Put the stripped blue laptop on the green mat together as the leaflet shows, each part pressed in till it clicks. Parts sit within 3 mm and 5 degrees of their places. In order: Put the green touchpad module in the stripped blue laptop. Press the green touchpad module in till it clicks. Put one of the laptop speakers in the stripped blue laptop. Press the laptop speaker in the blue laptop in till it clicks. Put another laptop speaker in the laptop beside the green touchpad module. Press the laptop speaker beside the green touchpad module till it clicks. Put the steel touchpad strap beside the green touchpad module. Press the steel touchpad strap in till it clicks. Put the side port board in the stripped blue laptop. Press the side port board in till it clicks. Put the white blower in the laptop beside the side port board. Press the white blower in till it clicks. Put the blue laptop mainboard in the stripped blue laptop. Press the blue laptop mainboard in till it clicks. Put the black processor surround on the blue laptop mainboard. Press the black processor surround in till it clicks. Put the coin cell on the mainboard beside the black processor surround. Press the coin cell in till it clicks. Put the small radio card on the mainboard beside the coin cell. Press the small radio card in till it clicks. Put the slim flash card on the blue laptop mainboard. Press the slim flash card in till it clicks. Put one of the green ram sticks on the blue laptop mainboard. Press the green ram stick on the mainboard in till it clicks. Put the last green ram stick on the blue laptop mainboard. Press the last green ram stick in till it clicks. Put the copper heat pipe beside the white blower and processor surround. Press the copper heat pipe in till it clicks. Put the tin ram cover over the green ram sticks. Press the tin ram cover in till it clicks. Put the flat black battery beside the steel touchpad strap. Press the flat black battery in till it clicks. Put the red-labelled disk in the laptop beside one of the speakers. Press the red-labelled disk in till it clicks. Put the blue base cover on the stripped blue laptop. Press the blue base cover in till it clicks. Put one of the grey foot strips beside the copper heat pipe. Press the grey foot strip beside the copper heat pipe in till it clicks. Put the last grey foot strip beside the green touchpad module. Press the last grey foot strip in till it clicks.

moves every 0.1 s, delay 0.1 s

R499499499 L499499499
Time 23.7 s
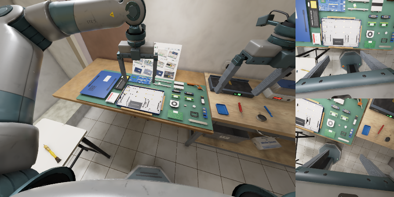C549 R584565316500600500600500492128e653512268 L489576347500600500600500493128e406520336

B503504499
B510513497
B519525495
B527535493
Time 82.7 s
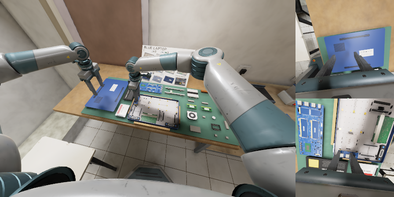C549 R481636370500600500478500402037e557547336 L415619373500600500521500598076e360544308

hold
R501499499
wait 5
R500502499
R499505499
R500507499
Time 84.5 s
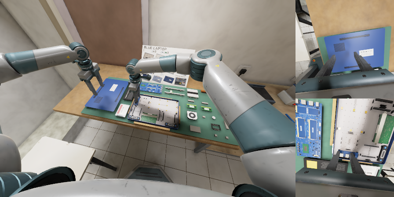C549 R481639370500600500478500403041e556549336 L415619373500600500521500598076e360544308

R501491499
R501491499
R501493498500500500466
R500496495
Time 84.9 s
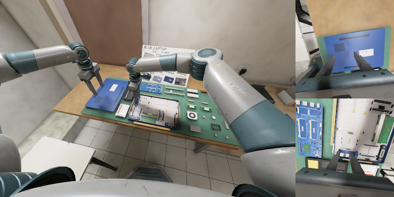C549 R481637370500600500477500403019e556548336 L415619373500600500521500598076e360544308

R499498493
R499499491
R499500491500499501500
R499503493
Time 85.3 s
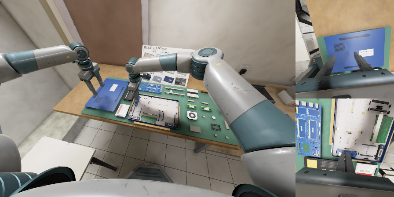C549 R481637368500600500478500403004e557547336 L415619373500600500521500598076e360544308

R500507496
R500511497500500500500
R500514498
R500518498
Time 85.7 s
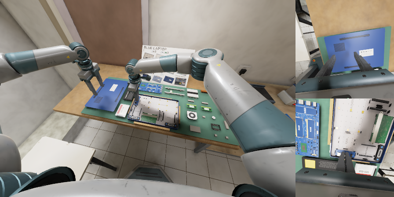C549 R480638368500600500478500402004e557548337 L415619373500600500521500598076e360544309

R500521498
R501522498
hold
hold
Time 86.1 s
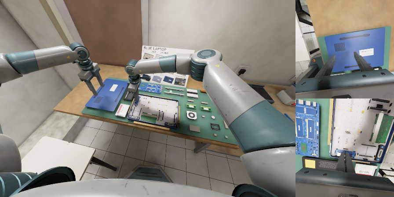C549 R480638369500600501478500402004e556549338 L415619374500600501521499598076e360544310

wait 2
R501510498
R501498498
R505482497
R511467494
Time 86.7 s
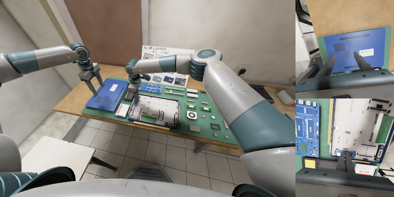C549 R480638368500600500478500402004e557548337 L415619374500600500521500598076e360544309

R526457489
R542461482
R555474480
R561486479500500500512e559484492
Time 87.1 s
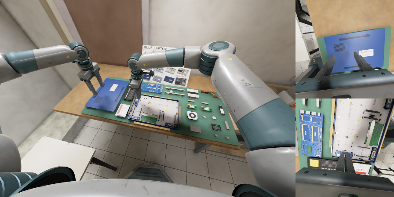C549 R489626364500600500478500402004e570539336 L415618373500600500521500598076e360544308

R564495478
R565498477499500500513
R566499475
R566499475499500500511
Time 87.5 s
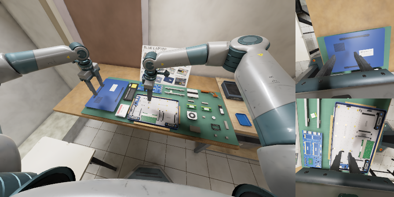C549 R509624358499600500478500402026e591536331 L415619373500600500521500598076e360544308

R566499476
R566500476500500499511e560498473
R566500476e558497470
R565500476500500499510e556496467
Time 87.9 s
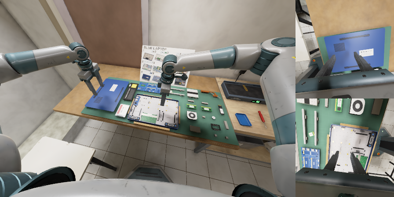C549 R527624351499600500478500402048e606536325 L415619373500600500521500598076e360544308

R565500476
R565500476499499500511
R564500477
R562502478499500500505
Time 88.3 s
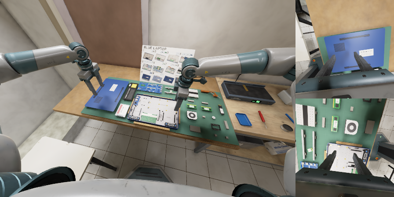C549 R548624344500600501478501402069e625534313 L415619373500600500521500598076e359544308

R556505479
R549510482e533506465
R536517486
R524521491
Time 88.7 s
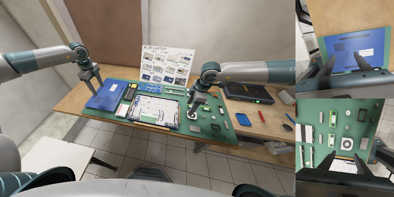C549 R567626338499600500478500402074e640537299 L415618373500600500521500598076e359544309

R512522494
R506519497
R502512499
hold
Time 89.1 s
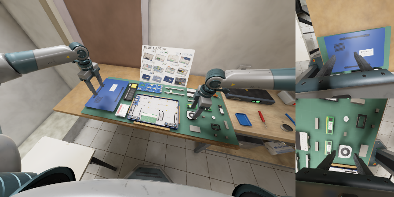C549 R573633335500600500478499402074e644541295 L415619374500600500521500598076e359544309

hold
hold
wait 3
R499500499
hold
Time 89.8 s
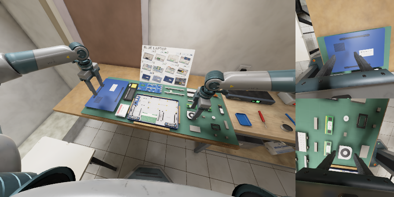C549 R573634335500600500478500402074e644541296 L415619373500600500521500598076e359544309

hold
hold
hold
R500505499
R500511499
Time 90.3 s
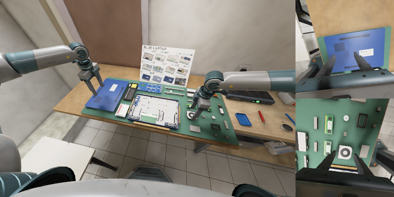C549 R573635335500600500478500402074e644541296 L415619373500600500521500598076e359544309

R500514499
R501513498
R501509498
hold
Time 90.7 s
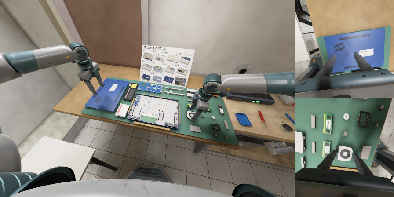C549 R573639335500600500478499402074e643544297 L415619373500600500521500598076e359544308

hold
R500500499500500500485
R500499499
hold
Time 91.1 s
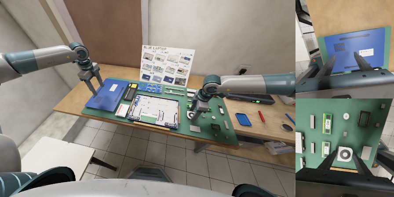C549 R573639335500600500478500402061e643544297 L415619373500600500521500598076e359544309

R500499499500500500497
R500497499
R500487499
R498476500
R489467503
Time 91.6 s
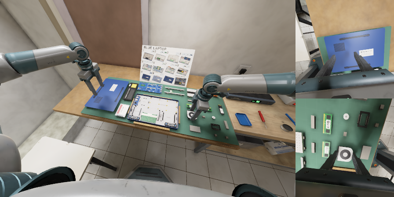C549 R573636335500600499478499402061e644542296 L415619373500600500521500598076e359544308

R476464508e484480517
R460470514e469481532
R447480519e458485542
R438489522e448492548
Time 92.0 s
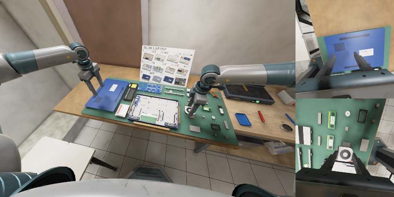C549 R562627339500600499478499402061e636537304 L415619374500600500521500598076e359544309

R434495523e443496548
R433497522
R434499522
R434499523
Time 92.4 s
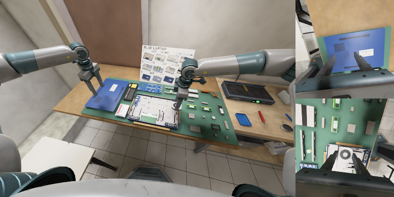C549 R541626347500600499478499402061e618535319 L415619373500600500521500598076e360544308

R434499523
R434499523
R434499523e436502526
R435500522e434504523
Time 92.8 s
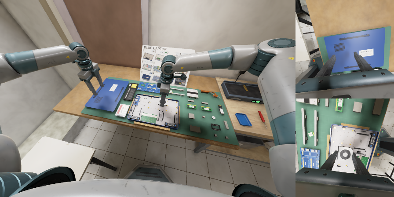C549 R522626354500600499478499402061e603537327 L415619373500600500521500598076e360544308

R437500522
R443503520
R450507517
R462514513
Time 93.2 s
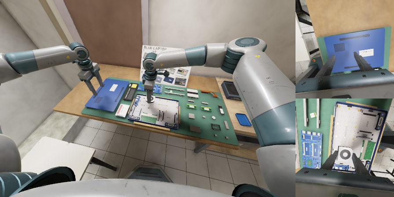C549 R500627362500600499478499402061e578539335 L415619373500600500521500598076e360544308

R474520508
R486521504
R494519501
R499512500
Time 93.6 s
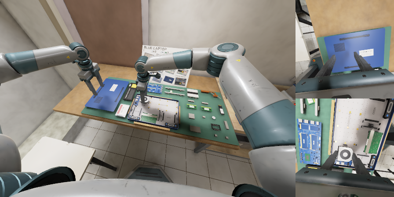C549 R493634364500600499478499402061e571544336 L415619373500600500521500598076e360544308

hold
R501501499501500500500
hold
hold
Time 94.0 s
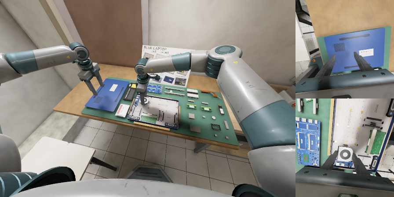C549 R493635364500600500478500402061e571545336 L415619373500600500521500598076e360544308

hold
hold
hold
hold
R502498499
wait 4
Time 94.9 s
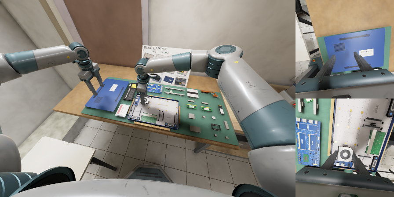C549 R494635364500600500478500402061e571545336 L415619373500600500521500598076e360544308

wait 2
R500503499
R500506499
R500509499
R500508499
R501506499
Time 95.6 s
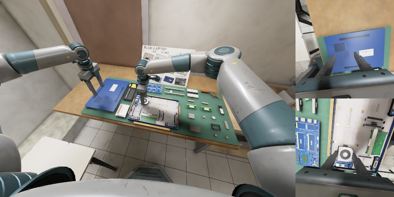C549 R493638365500600500478500402061e570547336 L415619373500600500521500598076e360544308

R501504499
hold
R501501499500501500504
hold
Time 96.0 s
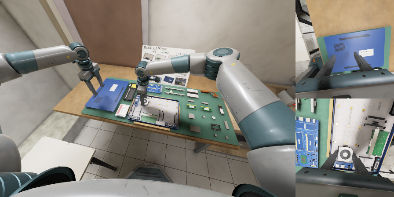C549 R493639365500600500478500402065e570547336 L415619373500600500521500598076e360544308

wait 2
R501498499
R501495499
R501491498
R501491498
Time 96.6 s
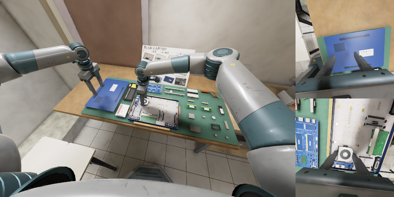C549 R493639365500600500478500403065e570547336 L415619373500600500521500598076e360544308

R502494498
hold
hold
R501499499500499500469
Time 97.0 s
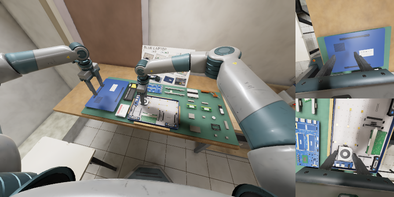C549 R494637364500600500478500403065e571546336 L415619373500600500521500598076e360544308

hold
hold
hold
hold
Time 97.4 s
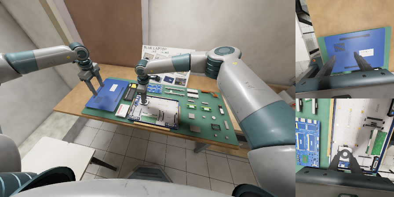C549 R494637364500600500478500402034e571546336 L415619373500600500521500598076e360544308

R500503499
R500507499
R501512499
R501514499
R501518499
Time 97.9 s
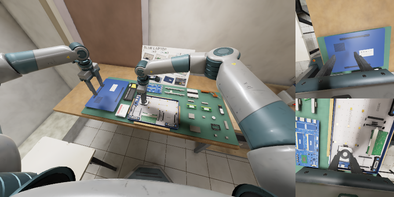C549 R493638365500600500478500402034e570547337 L415619374500600500521500598076e360544309

R502522499500500500500
hold
R501522499
hold
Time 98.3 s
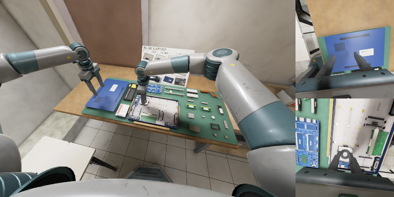C549 R493639366500600500478500402034e570548338 L415619374500600501521499598076e360544310

hold
R501510498500499500500 L511500505500505500500
R502498498500497500500 L522501509500511500500
R506482497500491500500 L535501513500517500500
R512466494500484500500 L543500515500520500500
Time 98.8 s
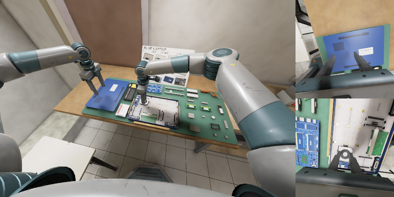C549 R493638365500600500480500402034e571547337 L419619376500600500528500596076e364544313

R525455488500479501500 L548499514500522500500
R538458481500477501500e540472492 L550499514500523500500
R550472477500476500500 L550501515500524500500
R556483475500476500500 L550502517500524500500
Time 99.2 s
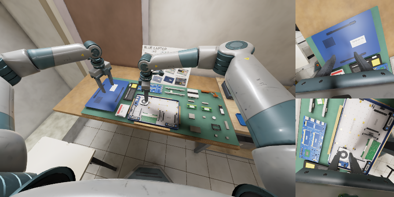C549 R502626361500600500502500400034e583538334 L434620380500600500551500586076e374545322

R560491474500476500500 L550502518500524500500
R561495473500475500500 L550502517501524500500
R561496473499475500500 L550501517501524500500
R561496472499475499497e556497474 L550502516501525500503e545501525
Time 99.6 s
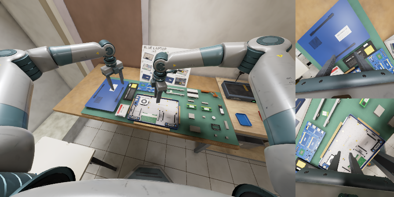C549 R520623353499600501529501404034e602536327 L449621386500600500572501569076e387546331

R561496473499476499500e555496471 L550502517500525500500
R561497473500476499500e556497467 L550502517500524500500
R560497473500476500500e554499464 L550502517500524499500
R560497473500476500500 L549502517501524499500
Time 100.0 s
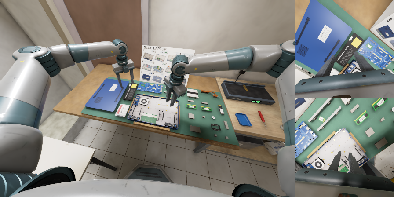C549 R540622345500600501554501416031e621535316 L465621392500600499588501547079e402546338

R560496473499476499500 L549501517501524499500
R560496473499476499500 L549501517501524500503
R560496473499475499500 L549501517501524500500
R560497473500475499500e547505448 L549502517501524500500
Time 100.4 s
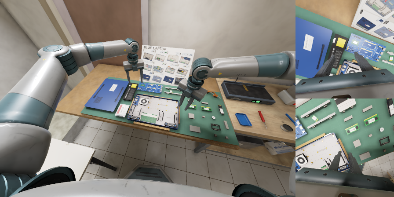C549 R559621336499600500575501434031e638535301 L481622398500600499598500521082e418547343

R559497473500475500500e545504444 L548503517501524500500
R558496473500476500500e540505443 L548504516501524500500
R554496475500478499500e534505446 L546508515501523500500
R549497477499480499500e529506450 L542512514501520500500
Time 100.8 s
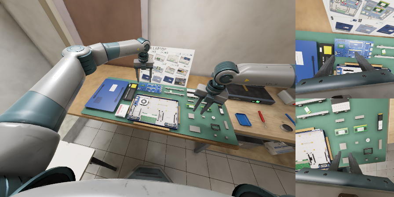C549 R578620328499600501590501457031e652537282 L497624404500600499600500494082e437549345

R542497480499482499500 L532518511501514500500
R534497483500485499500 L521522508
R522498488500490499500 L510522504
L503519501
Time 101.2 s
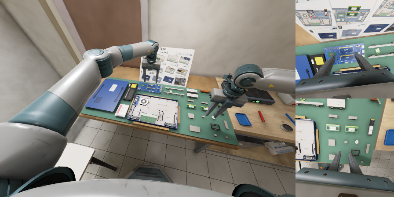C549 R592619322499600500597501475031e658539269 L507630408500600500598500479082e450554345

L500512500
R500499499
hold
R500499499
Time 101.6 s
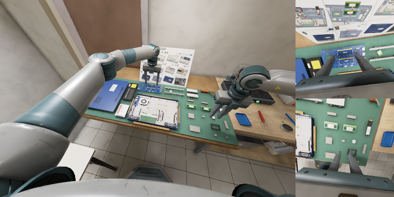C549 R594619321500600500598500478031e659539268 L508634408500600500598500479082e451556345

hold
hold
hold
hold
R497499500 L497499498
